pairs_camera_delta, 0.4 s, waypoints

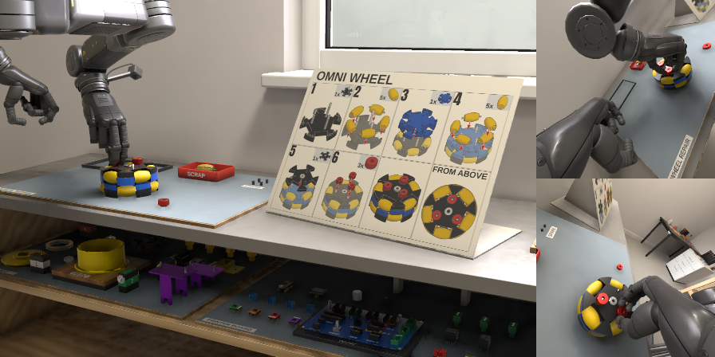R -319 -43 1464, 1 97 22, 50 19 -84, 13, tips 15 32 124, 24 61 125, 6 59 124, -10 43 56, -22 42 51. L -513 -113 1531, 0 98 22, -85 12 -51, 14, tips 17 -27 106, 17 -67 108, 6 -44 74, -10 -40 66, -21 -39 60. Base. Camera 361, -1 -98 -22

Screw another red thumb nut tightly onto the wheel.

R: position x=+2 y=+0 z=+0 rotation rx=+0.8 ry=+50.6 rz=+11.8 grip=-13 thumb thumb_x=+3 thumb_y=+12 thumb_z=-3 index index_x=-1 index_y=-6 index_z=-2 middle middle_x=+0 middle_y=-4 middle_z=-2 ring ring_x=+0 ring_y=-1 ring_z=+0 little little_x=+0 little_y=+0 little_z=+0 | L: position x=+0 y=+0 z=+0 grip=-1 thumb thumb_x=+0 thumb_y=+0 thumb_z=+0 index index_x=+0 index_y=+0 index_z=+0 middle middle_x=+0 middle_y=+0 middle_z=+0 ring ring_x=+0 ring_y=+0 ring_z=+0 little little_x=+0 little_y=+0 little_z=+0 | base forward=+0 left=+0 turn_left=+0.0
